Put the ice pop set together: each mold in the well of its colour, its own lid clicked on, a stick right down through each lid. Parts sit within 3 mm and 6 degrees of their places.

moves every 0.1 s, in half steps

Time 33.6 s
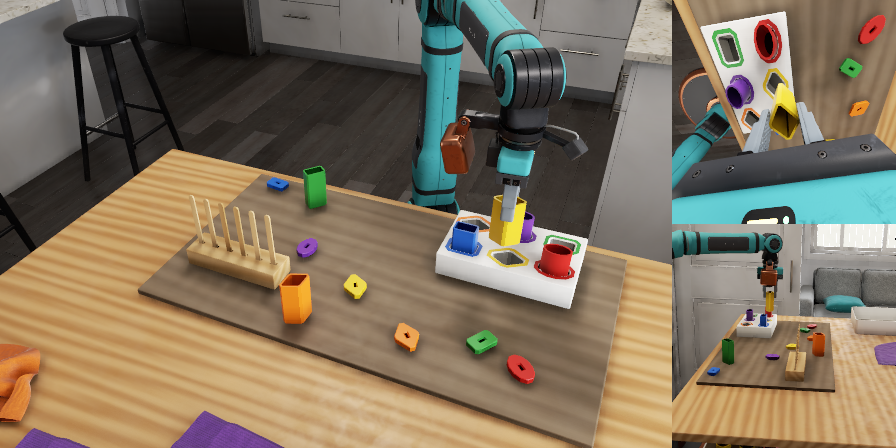C537 R569658463500600500462500407035

R521548521
R508532511
R504520506
hold
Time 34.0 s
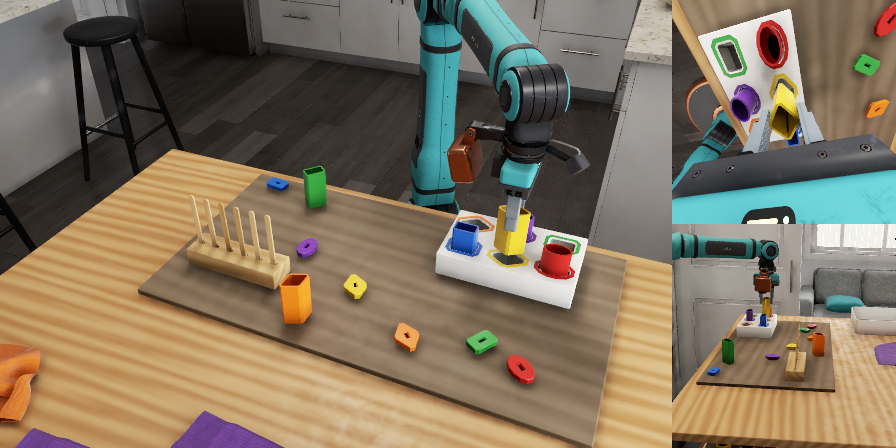C537 R571665465500600500456500410035

R501506503
hold
hold
hold
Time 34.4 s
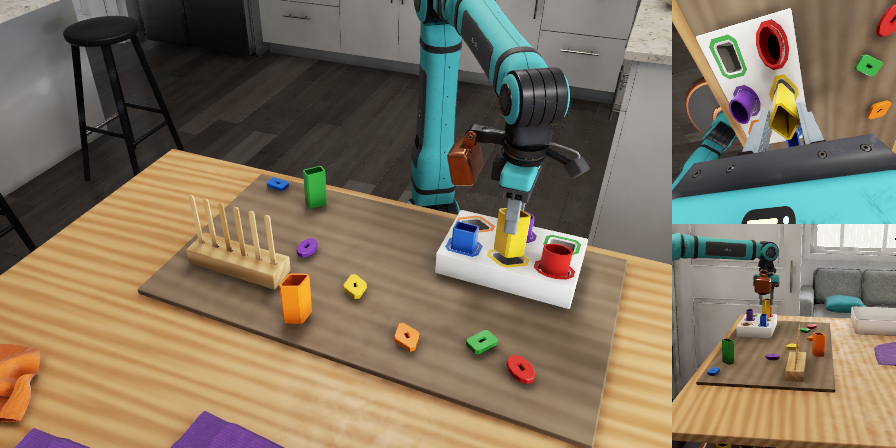C537 R571666465500600500456500410035

hold
R500508504500502500500
R500522504
R500534504
R501544503
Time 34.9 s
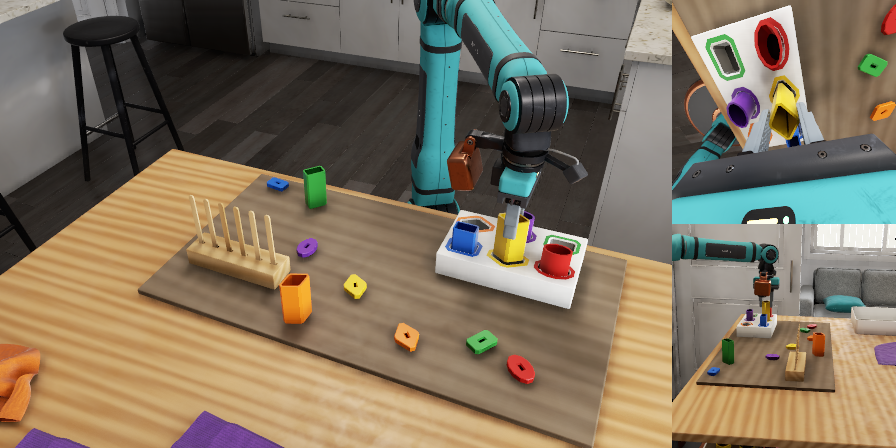C537 R571669465500600500456500410035

R499552502
R499558502
R498550504
R500536504
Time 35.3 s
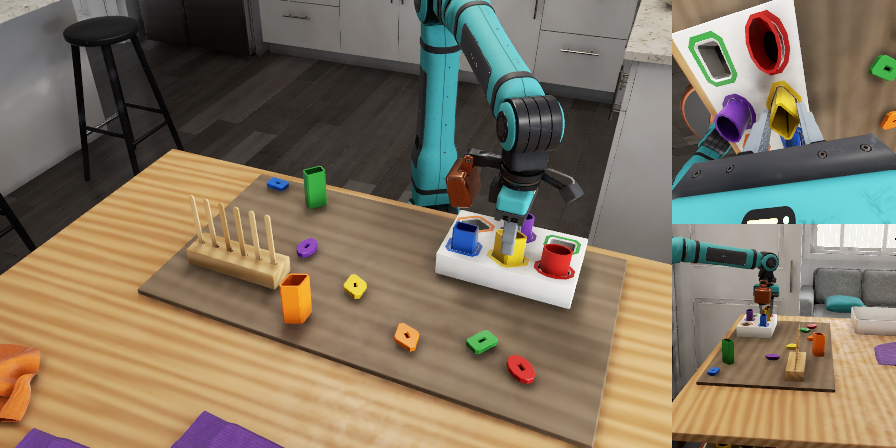C537 R571678465500600500456500410035

R500518504
hold
hold
hold
R499500502500500500510
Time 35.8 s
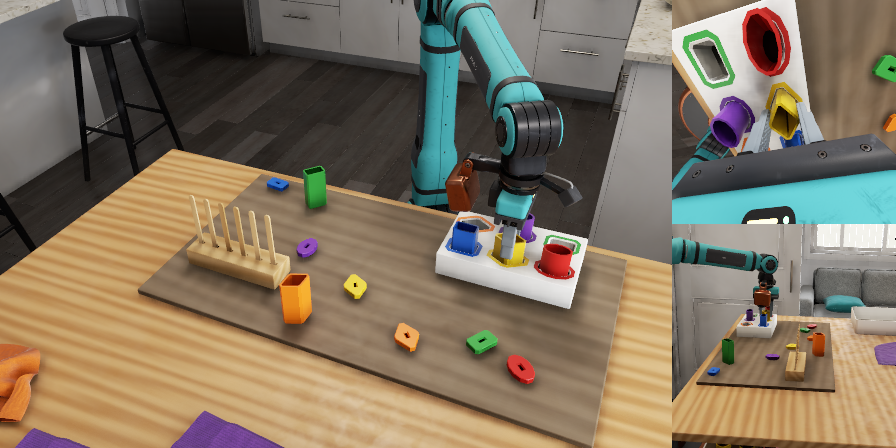C537 R571679465500600500456500410035

R499500502500500500509
hold
hold
R501486503
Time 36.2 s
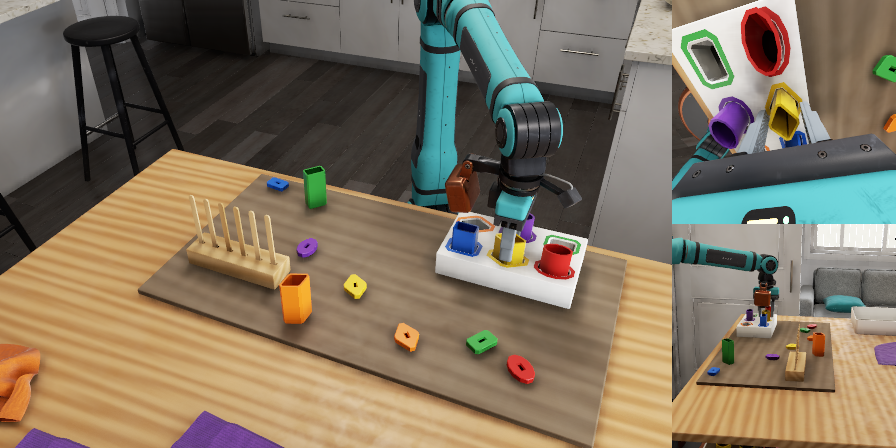C537 R571680465500600500456500410044

R501470503
R493448501500498500500
R479428498500494500500
R451422491500486500500
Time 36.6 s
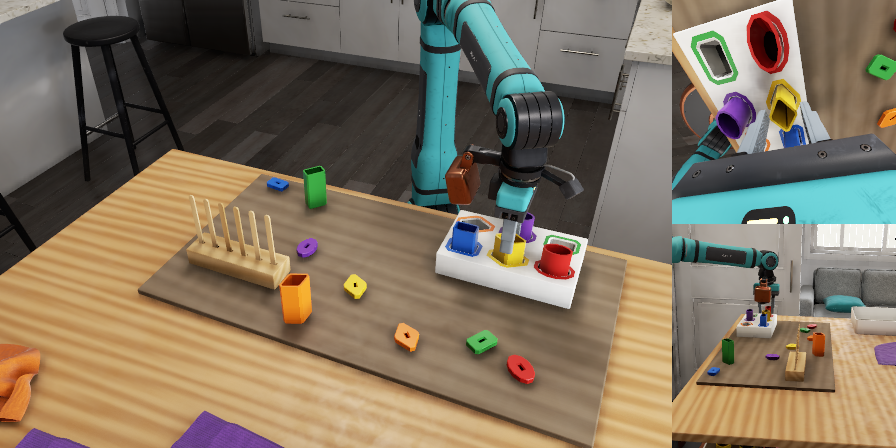C537 R571674465500600500456500410044

R415428483500476500500
R383442476500466500508
R363458471500460500500
R353470468500456500500
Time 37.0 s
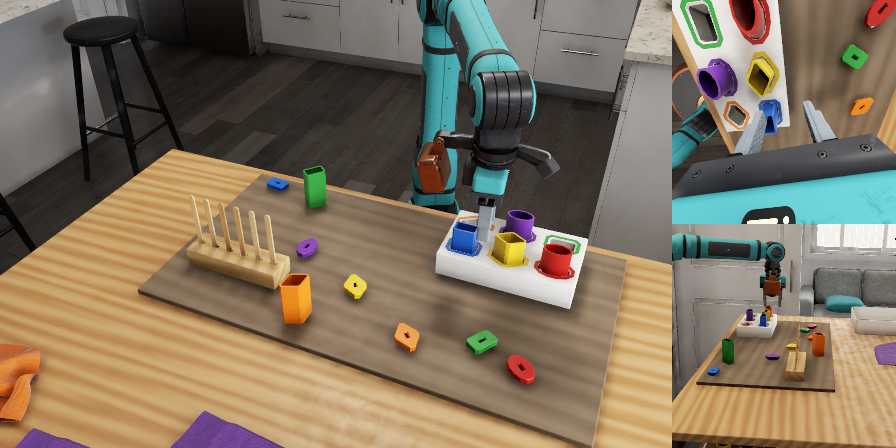C537 R556665461500600500470500405052

R349480468500454500500
R347486467499454502500
R345492466499454502500
R344496468499454502500
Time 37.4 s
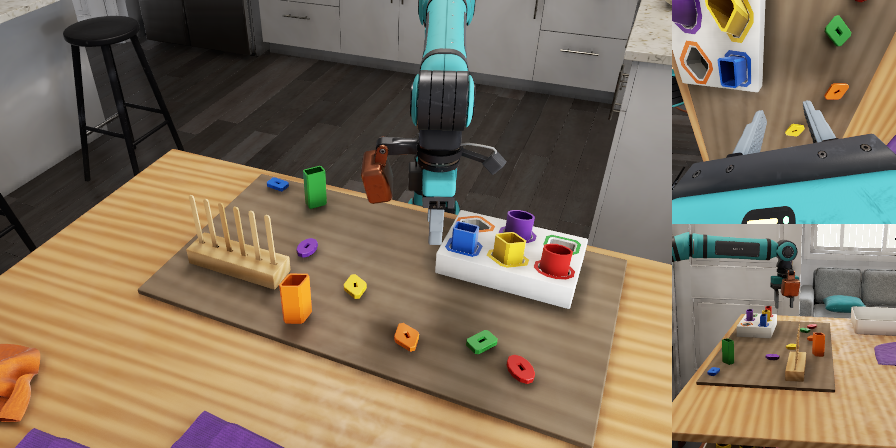C537 R537662457501600500490500400052

R345502466499454502500
R345506466499454502500
R345510466499454502500
R345516466499454502500
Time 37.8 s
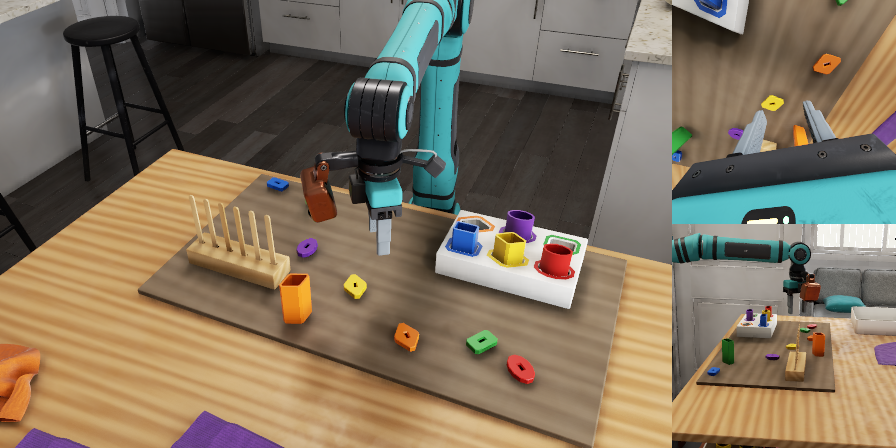C537 R511663451500600500517500401052

R347522467499454502500
R353530468499456502500
R365536471499460502500
R391538478499468502500
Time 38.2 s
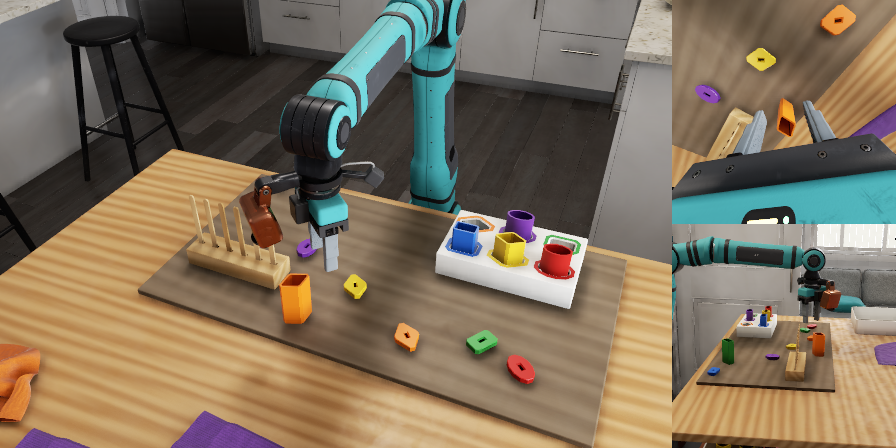C537 R488667446500600500539500408052

R423538484500478500500
R455532491500486500500
R477524497
R491514500
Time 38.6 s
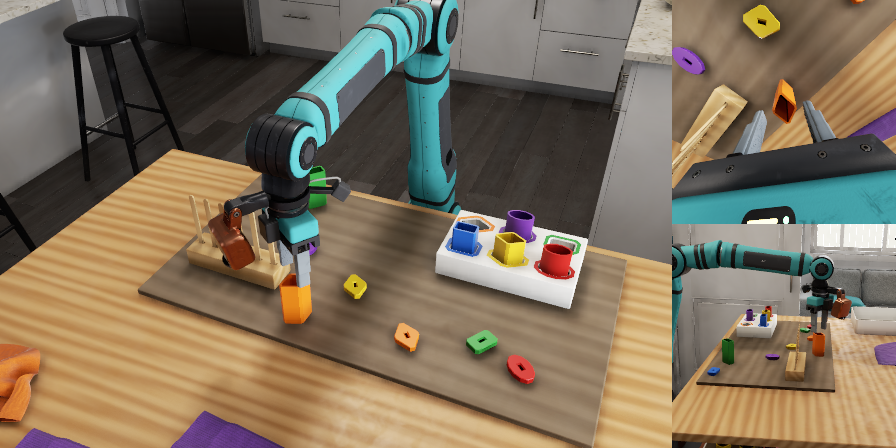C537 R478672444501600500548500413052

R497508501
hold
hold
hold
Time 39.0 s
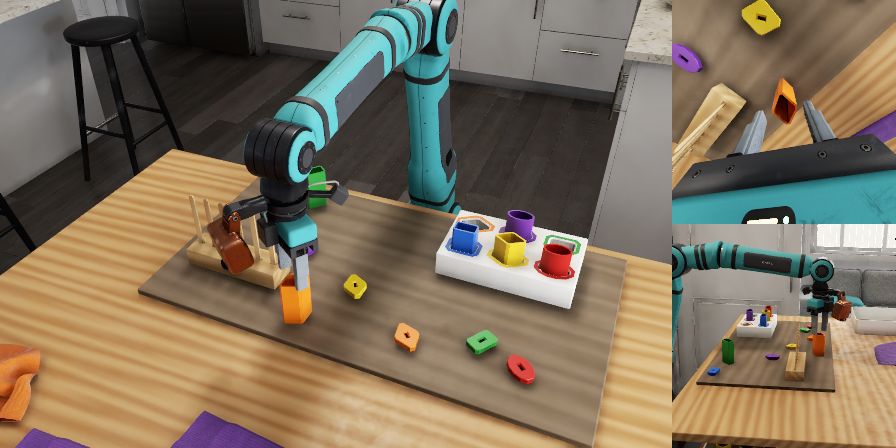C537 R478674444500600500549500413052

R501498503
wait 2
R501514503
R502532501
R502542501
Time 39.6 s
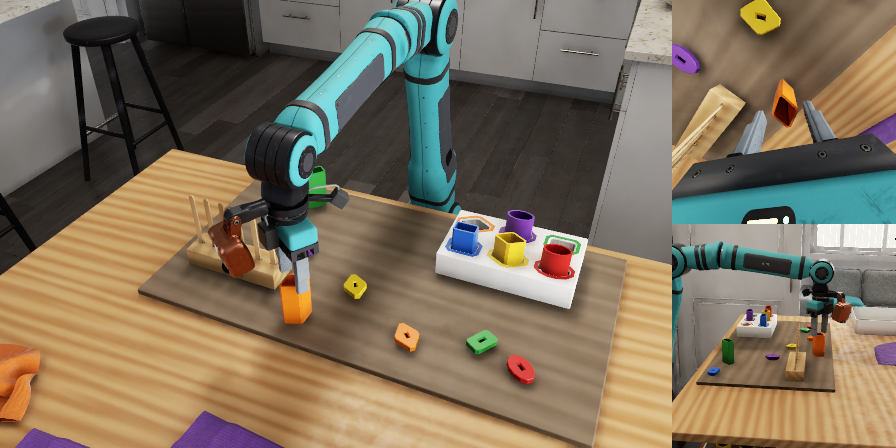C537 R478675444500600500549500413052

R502540501
R501528503
R501518503
hold
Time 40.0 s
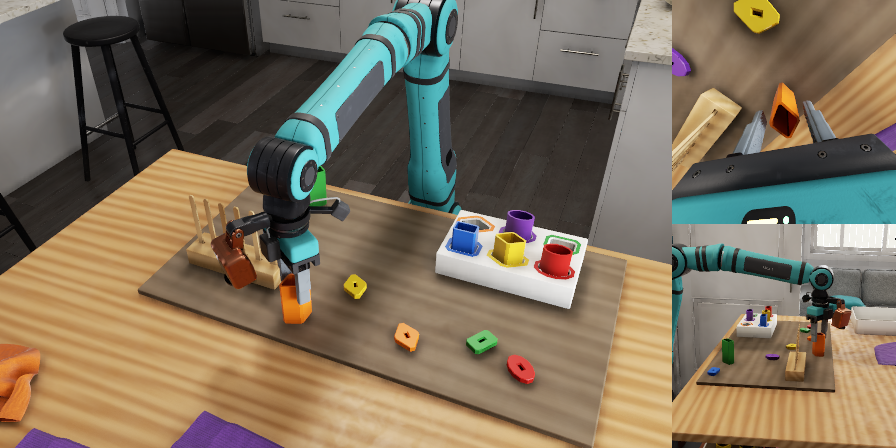C537 R478681444500600500549500413052

hold
hold
R499498502499500502460
R499498502499500502460
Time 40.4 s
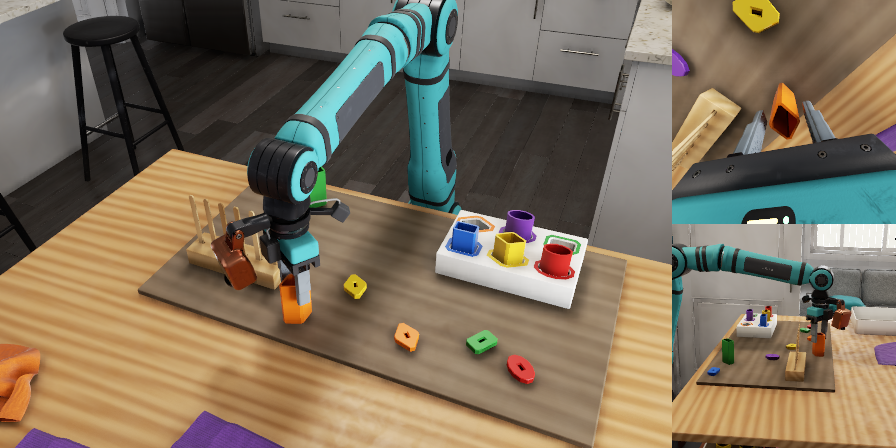C537 R478681444500600500549500413040

R499498502500500500460
R501498503500500500490
R501494503500502500490
R508480506500502500490
R517462511500506500500
